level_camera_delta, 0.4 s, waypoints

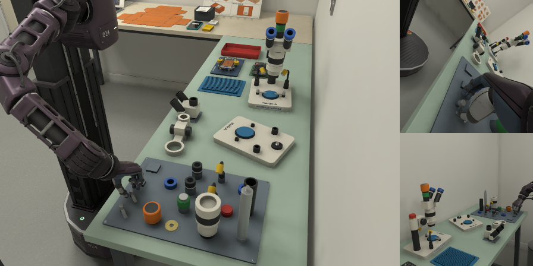R -185 628 604, 16 98 -10, 52 1 86, 24, tips 13 21 104, 20 58 106, 5 57 105, -8 34 56, -18 33 50. Base. Camera 651, 0 59 81, 100 0 0

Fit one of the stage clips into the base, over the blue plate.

R500500500500500500490t500504500i500493500m500494500r500500500l500500500 B500500500
